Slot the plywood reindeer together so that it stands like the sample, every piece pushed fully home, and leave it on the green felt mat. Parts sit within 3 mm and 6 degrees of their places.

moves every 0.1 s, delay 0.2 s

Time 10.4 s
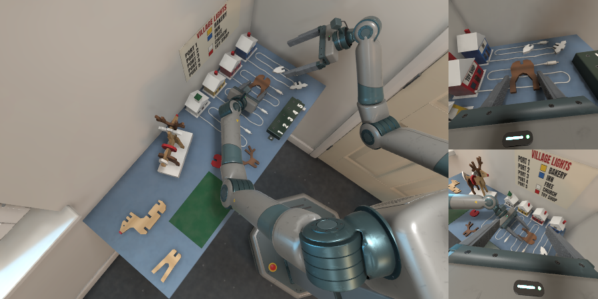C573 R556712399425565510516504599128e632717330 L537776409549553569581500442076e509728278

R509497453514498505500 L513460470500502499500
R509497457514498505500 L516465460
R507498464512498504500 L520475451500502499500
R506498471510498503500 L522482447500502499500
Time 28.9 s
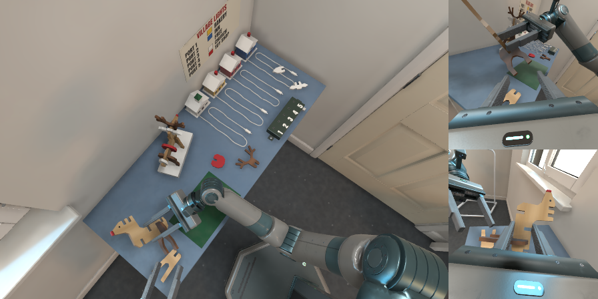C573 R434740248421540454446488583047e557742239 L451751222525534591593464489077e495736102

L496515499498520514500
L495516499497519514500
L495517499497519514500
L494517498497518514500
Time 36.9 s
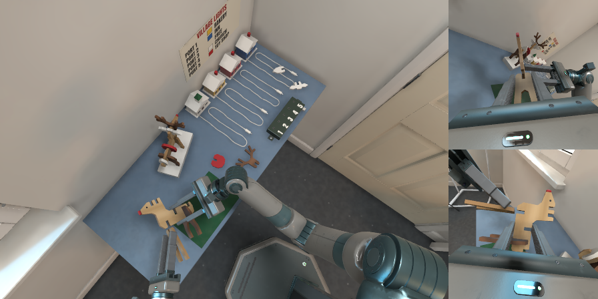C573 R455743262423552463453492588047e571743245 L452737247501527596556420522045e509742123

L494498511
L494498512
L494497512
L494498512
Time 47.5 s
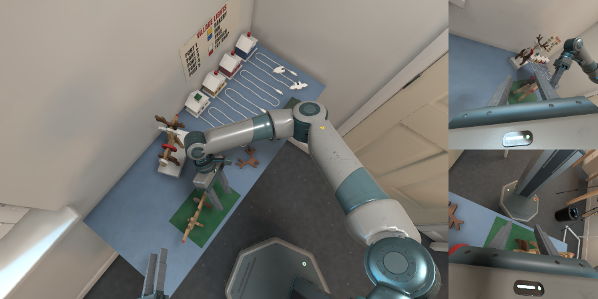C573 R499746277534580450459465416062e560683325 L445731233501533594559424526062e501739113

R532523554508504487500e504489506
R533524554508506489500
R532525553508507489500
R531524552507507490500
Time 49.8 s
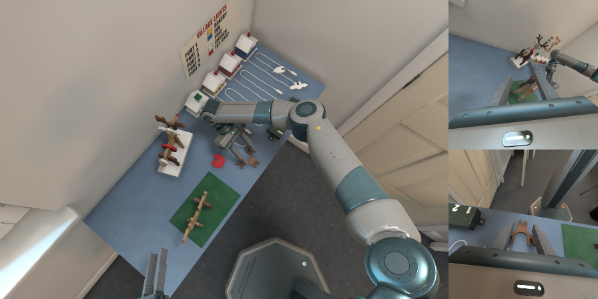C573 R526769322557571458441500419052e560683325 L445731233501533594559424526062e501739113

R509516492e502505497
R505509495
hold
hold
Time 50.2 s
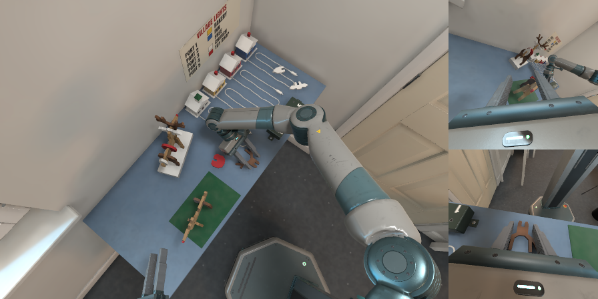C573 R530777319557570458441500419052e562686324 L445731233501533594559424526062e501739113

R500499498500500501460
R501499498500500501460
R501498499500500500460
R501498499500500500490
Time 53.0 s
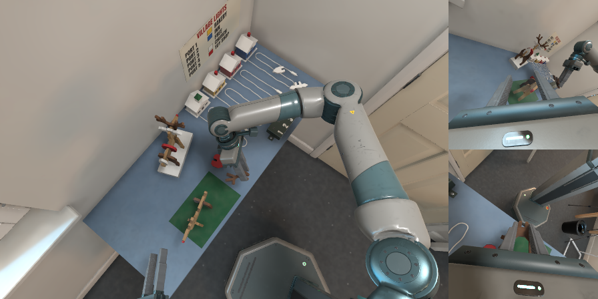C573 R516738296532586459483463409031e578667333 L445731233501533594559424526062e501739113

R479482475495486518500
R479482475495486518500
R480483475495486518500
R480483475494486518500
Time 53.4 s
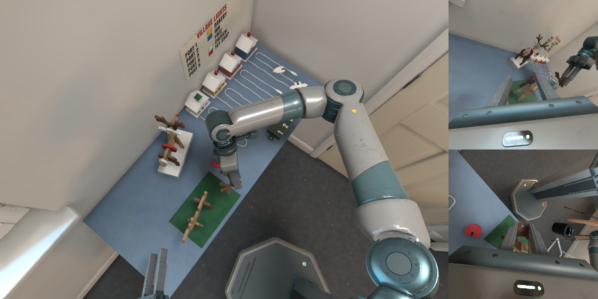C573 R508730288521588458507456411031e578666333 L445731233501533594559424526062e501739113

R480483475494486518500
R479483475495486518500
R478483475495486518500
R478486475495486518500
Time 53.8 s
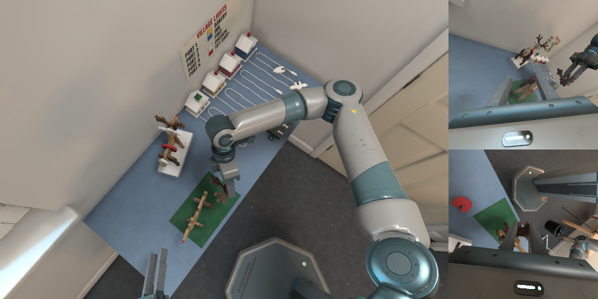C573 R501725280509589455531454417031e577667333 L445731233501533594559424526062e501739113

R477490476496486518500
R475495478496487518500
R474498480496487519500
R473500480496487519500
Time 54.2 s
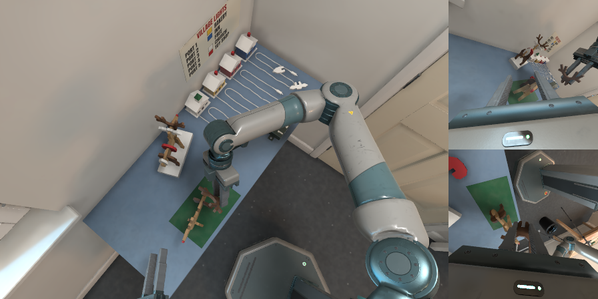C573 R494720272499587451554459426031e574669333 L445731233501533594559424526062e501739113

R474501480497487520500e492510496
R474501480497487519500e491512495
R474500480497487519500
R474500480496487519500
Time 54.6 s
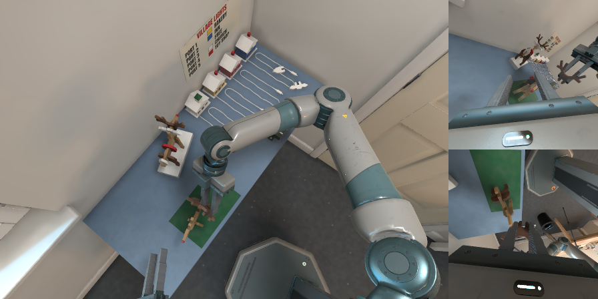C573 R484720265488583446573470438031e572673331 L445731233501533594559424526062e501739113

R474501480496488519500
R475502480497488519500
R478508483497490516500
R483516485498491513500
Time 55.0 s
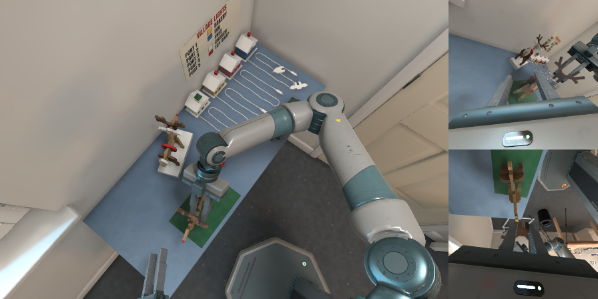C573 R475721259480577439586485452031e568678329 L445731233501533594559424526062e501739113

R489522490498495509500
R495523494499497505500
R499516497
hold
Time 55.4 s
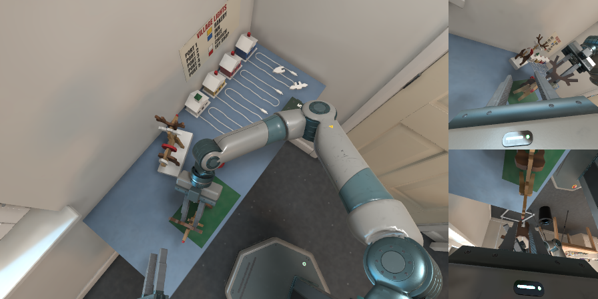C573 R469725254474571435593499462031e566684326 L445731233501533594559424526062e501739113

hold
hold
hold
R500501498501501501500
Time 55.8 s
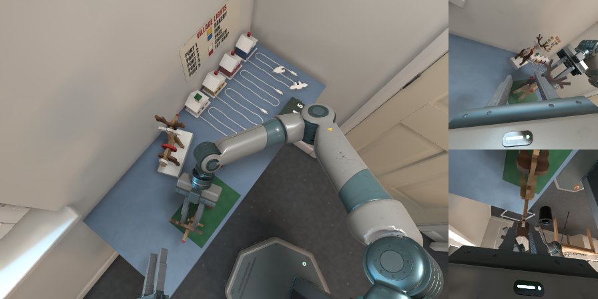C573 R468730253474570434593500463031e567686324 L445731233501533594559424526062e501739113

R500503498
R500507498
R500510498
R500512498
R500512498
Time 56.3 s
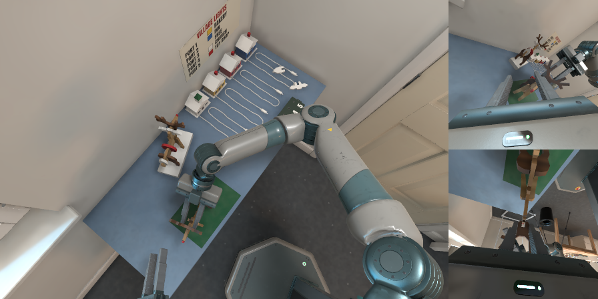C573 R468731253473571435593501462031e567687324 L445731233501533594559424526062e501739113

R501511499
R501511499
R501512499
R501512499
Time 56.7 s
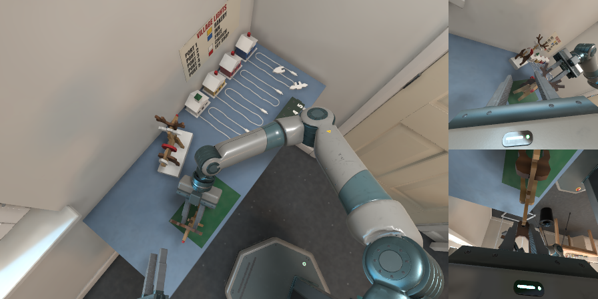C573 R468735253473571435593501462031e567689323 L445731233501533594559424526062e501739113

R500510499
R500507499
hold
hold
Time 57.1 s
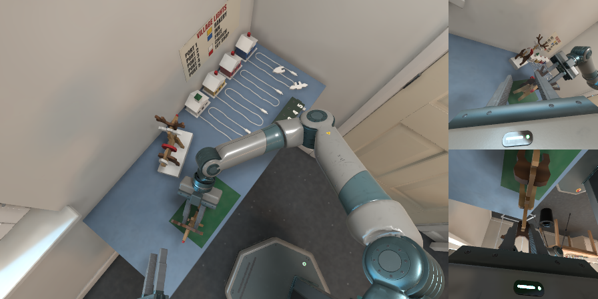C573 R468739253473571435593501462031e568691322 L445731233501533594559424526062e501739113

R501501499
hold
hold
R500499499
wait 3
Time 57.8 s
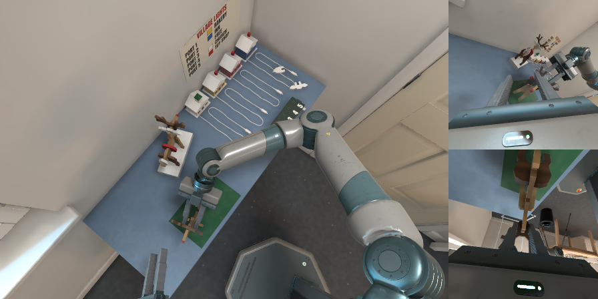C573 R468740253472570434593501462031e568691322 L445731233501533594559424526062e501739113

R501499499500500500516
hold
hold
hold
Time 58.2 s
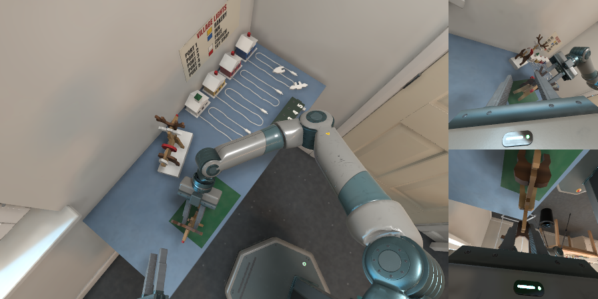C573 R468740253473571435593501462036e568691322 L445731233501533594559424526062e501739113

R501496501
R504487506
R508476514
R512466523502500500500
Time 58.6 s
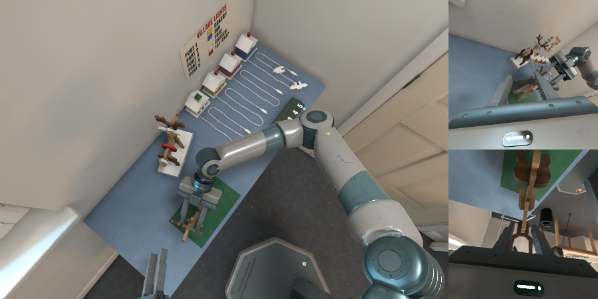C573 R468740253473570435593501462047e568691322 L445731233501533594559424526062e501739113

R519464530504500500513
R527474540509500499500
R536488546513500499514
R540502551517499498500
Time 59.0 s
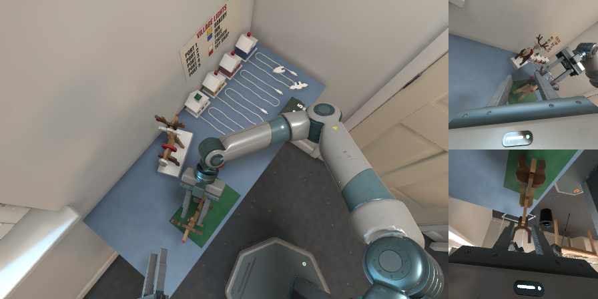C573 R471731260472572436592502462060e572684326 L445731233501533594559424526062e501739113

R543510551519499498513
R543513552520499498500
R544514552520499499514
R544514552520499499500
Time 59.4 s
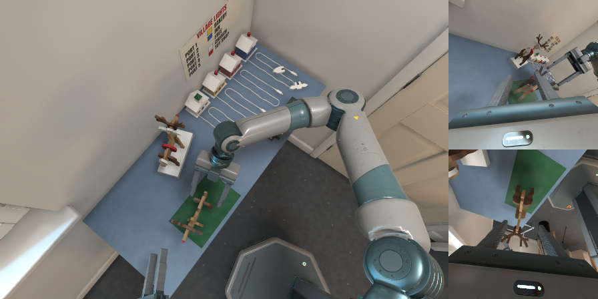C573 R484729277474582449593507463087e584674331 L445731233501533594559424526062e501739113

R544513552520499498513
R543513552520500498500
R543513552520499498504
R543513552520498498500
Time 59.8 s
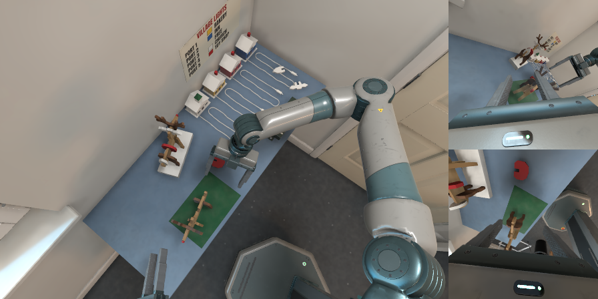C573 R499734295475592470593514466114e598663333 L445731233501533594559424526062e501739113

R543513552519497498500
R543513552518496498500
R543514552518496498500
R542513552518495499500
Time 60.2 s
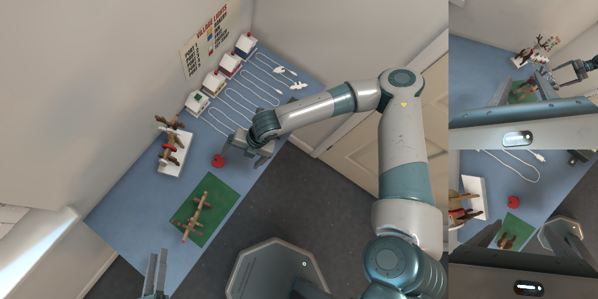C573 R513739313477597491594520472118e609652333 L445731233501533594559424526062e501739113

R542513552517495499500
R543513552517495498500
R543513552517495498500
R542512551517495498500
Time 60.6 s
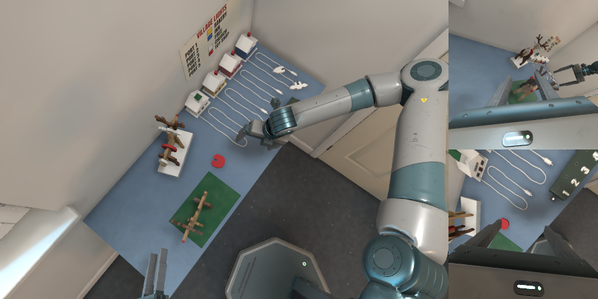C573 R527744332478597510596523482118e618641331 L445731233501533594559424526062e501739113

R542512552517495498500
R542512551517495497500
R542513551516495497500
R542513551516495496500
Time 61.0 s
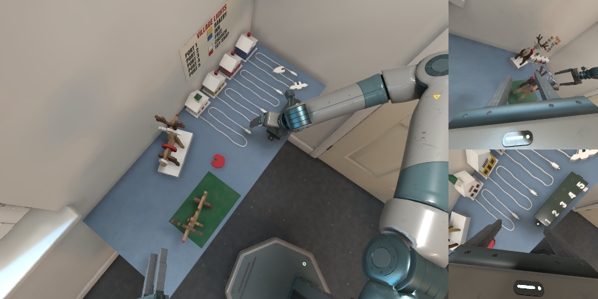C573 R541749350479594527597524492118e622633330 L445731233501533594559424526062e501739113

R542514550515495495500
R542515550514494494500
R542515550514494494500
R541514550514494494500
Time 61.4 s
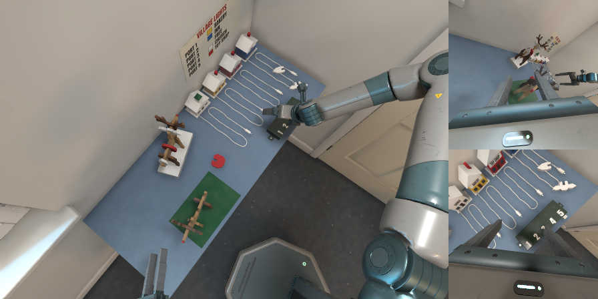C573 R555754368481588543598520502118e623630329 L445731233501533594559424526062e501739113

R541514549514495494500
R541514548514495494500
R539513546513495494500
R534511541512495495500
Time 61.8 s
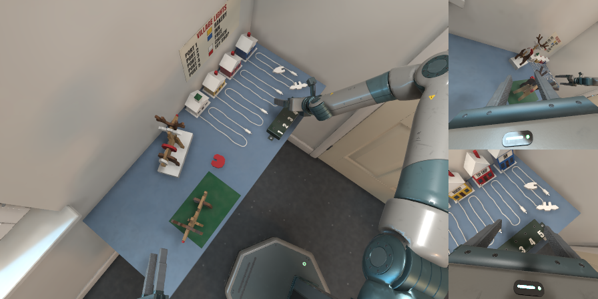C573 R569760385483582555599512512118e623633329 L445731233501533594559424526062e501739113

R529509535511496495500
R524507528509497496500
R518504520507498497500
R511501511
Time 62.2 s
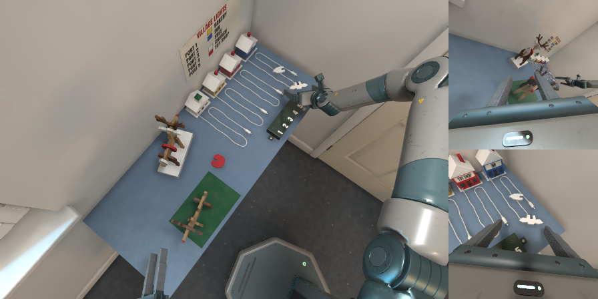C573 R581765401484574565598504519118e622639330 L445731233501533594559424526062e501739113

hold
R501499500
hold
hold
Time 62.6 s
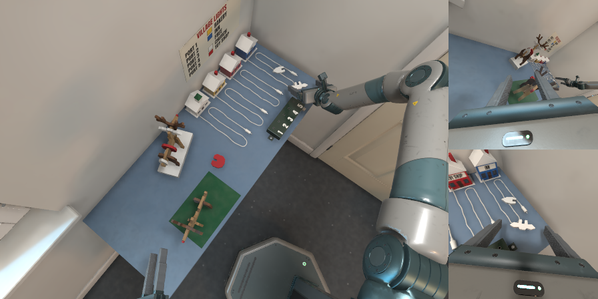C573 R586766406485571569598500521118e621642330 L445731233501533594559424526062e501739113

R499508505500500500496
R498517511500500500492
R497524514
R498523514
R498519511
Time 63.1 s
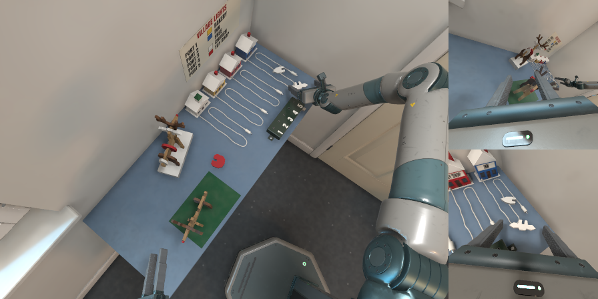C573 R586769408485571569598500521110e621646330 L445731233501533594559424526062e501739113

R499514509
R499508504
hold
hold
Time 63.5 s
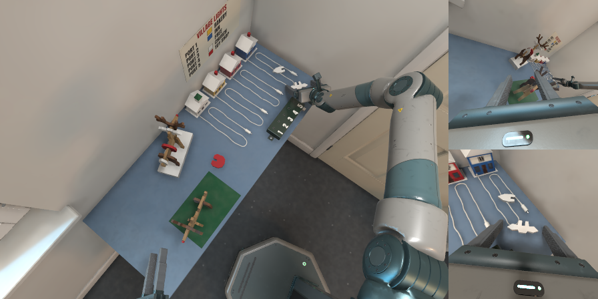C573 R585776412485571569598500521110e618655330 L445731233501533594559424526062e501739113

R501498499501500501460
R501498499500500501460
R501498499500500500460
R501498499500500500490
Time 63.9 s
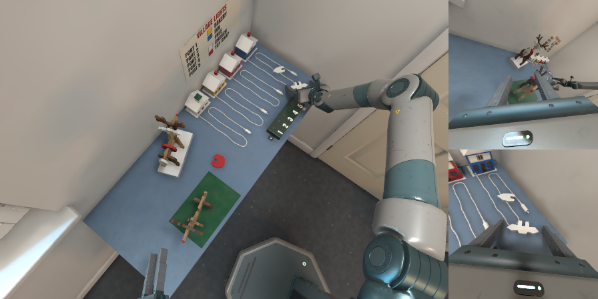C573 R584777413485571569598500521092e618656330 L445731233501533594559424526062e501739113

R500499499500500500490
R500499499500500500490
hold
hold
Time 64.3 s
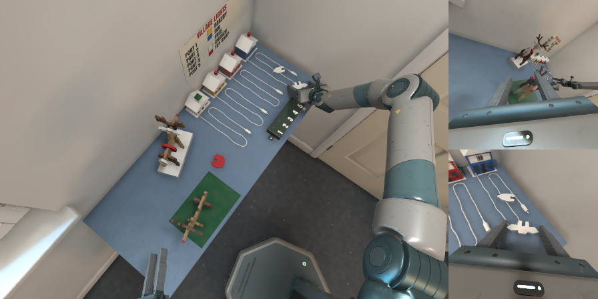C573 R585777413485571569598500521088e618656330 L445731233501533594559424526062e501739113

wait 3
R500486498
R498473496
R491461488498501501500
R481460476495503502500
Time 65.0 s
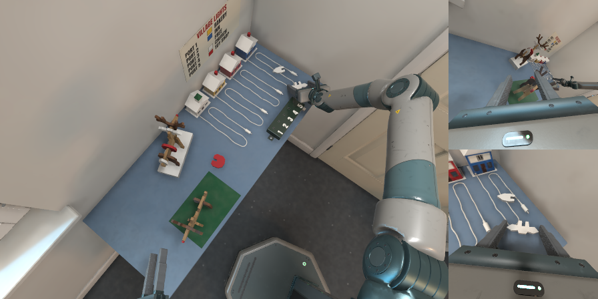C573 R584777413485571569598500521088e618656330 L445731233501533594559424526062e501739113

R470466463493504503500
R463473455491505504500
R458479450490505504500
R457481449489505504500
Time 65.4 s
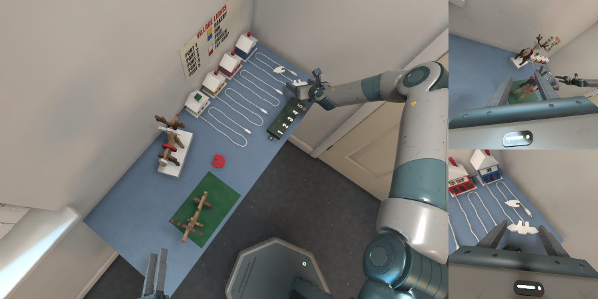C573 R579764407486573566598503518088e621643330 L445731233501533594559424526062e501739113

R457481448489505504500
R457481447489504504500
R457481447489505504500
R457481448489505504500
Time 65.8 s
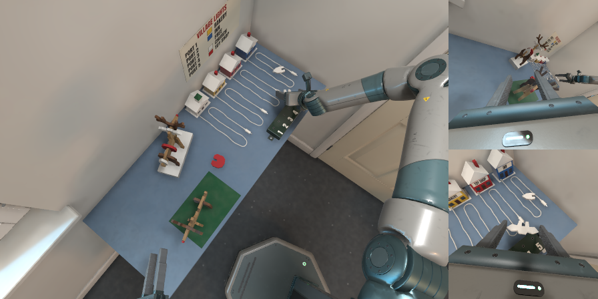C573 R565758390486580558599509512088e622636330 L445731233501533594559424526062e501739113

R456481448489505504500
R457481448488505504500
R458481446487505503500
R459482445485505503500
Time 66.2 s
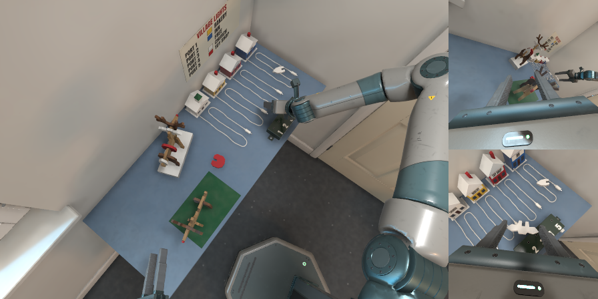C573 R550752373485586549599514504088e621635330 L445731233501533594559424526062e501739113

R460483443484505502500
R461483443483505502500
R460482442483504502500
R461482442483505502500e479522506
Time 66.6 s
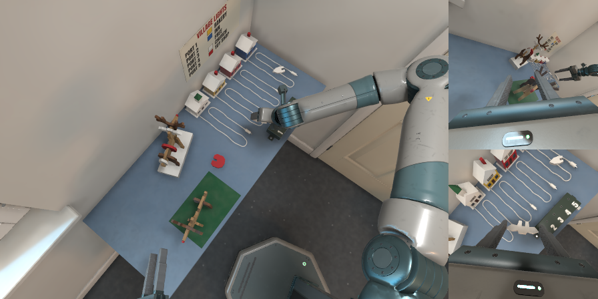C573 R536746354485592535598518495088e619639331 L445731233501533594559424526062e501739113

R460481441483505502500
R460481441482505502500
R459480439482504502500
R460482441482504502500
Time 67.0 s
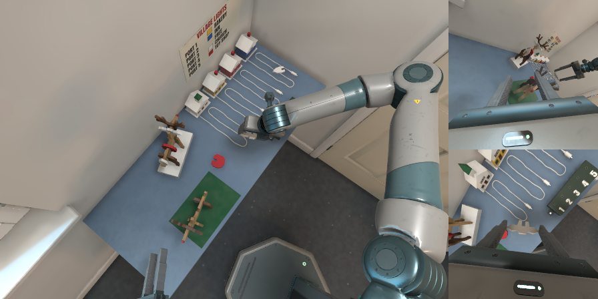C573 R523740336484597518597518486088e613647332 L445731233501533594559424526062e501739113

R461483440481504502500
R460484440480504502500
R461485439479503502500
R460486439478503503500
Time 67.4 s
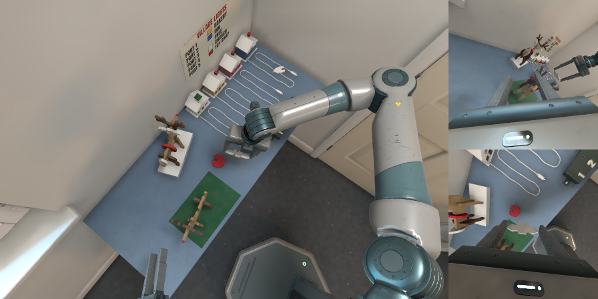C573 R508734315483598497596516477088e602655334 L445731233501533594559424526062e501739113

R461486438478503503500
R460486439477503503500
R460485438477502503500e465524495
R460485439477502503500
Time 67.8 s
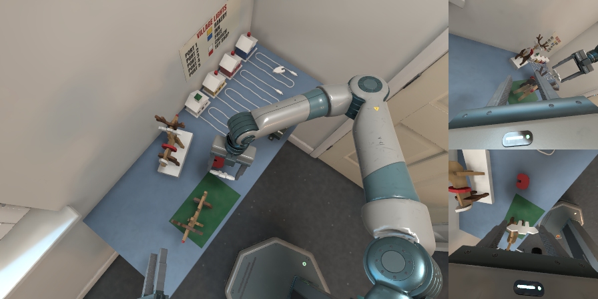C573 R495730295480594474595512470088e591664334 L445731233501533594559424526062e501739113

R461485439478502503500
R463487442479503503500
R467494449481503503500
R473504458484502503500
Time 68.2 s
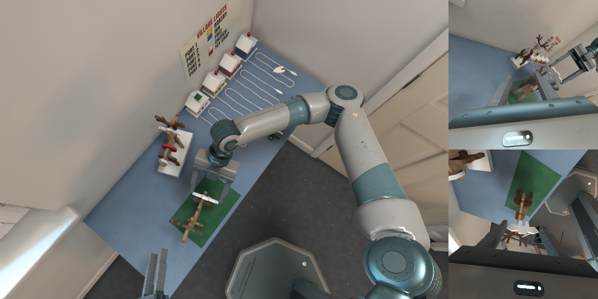C573 R481725274477583450594505465088e578672332 L445731233501533594559424526062e501739113

R483514471490501502500
R491519484495501502500
R497516493498501501500
hold
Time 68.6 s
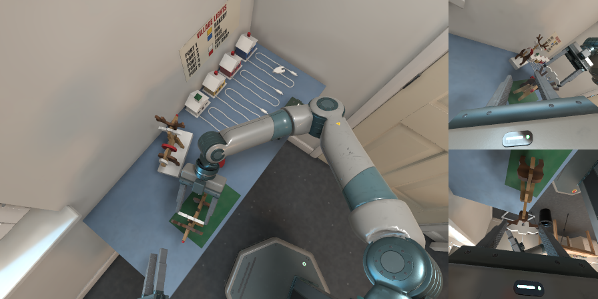C573 R471725259473571435593501462088e570682327 L445731233501533594559424526062e501739113

hold
hold
hold
R500500499501500499500
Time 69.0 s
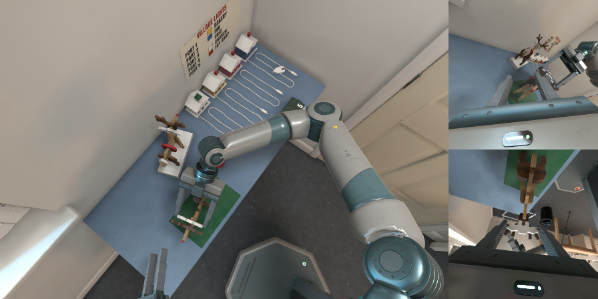C573 R470730258472570434592501462088e571685326 L445731233501533594559424526062e501739113

R500503498
R500507498501500499500
R501512498
R501514499
R501515499501500500500
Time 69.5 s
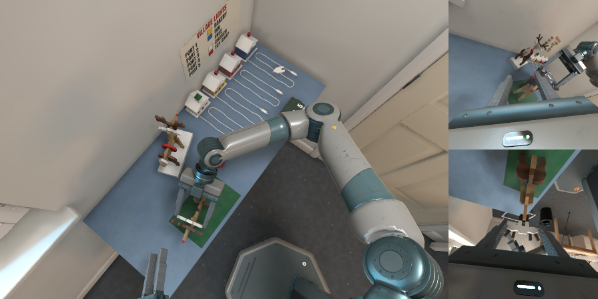C573 R470731258473571435592500462088e570685326 L445731233501533594559424526062e501739113

R500515499
R500514498
R500511498
R501508499
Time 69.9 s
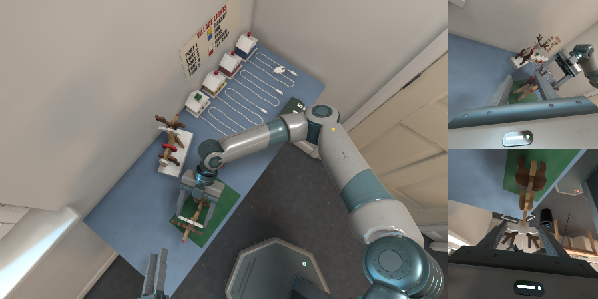C573 R470737258473571435592500462088e570687325 L445731233501533594559424526062e501739113

hold
hold
hold
R500501499
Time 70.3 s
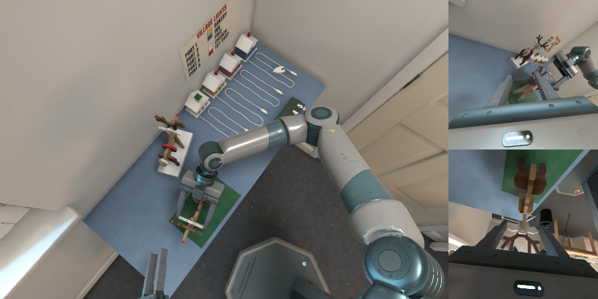C573 R470739258473571435592500462088e570689324 L445731233501533594559424526062e501739113

hold
hold
hold
R501499499500500500500
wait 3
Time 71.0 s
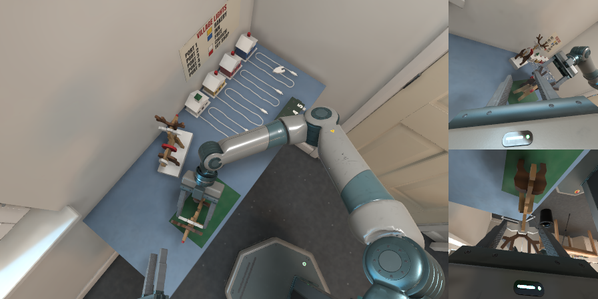C573 R470739258473571435592500462088e570689324 L445731233501533594559424526062e501739113

hold
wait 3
R500499499500500500516
hold
hold
